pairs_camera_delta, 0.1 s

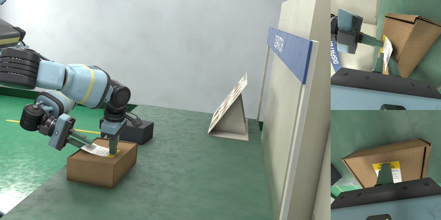R -173 133 1325, -10 89 45, -26 41 -87, 0. L -259 116 1343, 90 43 -1, -41 86 30, 14. Base. Camera 552, 9 -97 -24

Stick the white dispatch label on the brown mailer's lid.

R: position x=-1 y=+4 z=+1 rotation rx=+0.0 ry=-0.1 rz=+0.3 | L: position x=+0 y=-3 z=+0 rotation rx=+0.1 ry=+0.0 rz=+0.2 grip=+1 | base forward=+0 left=+0 turn_left=+0.0
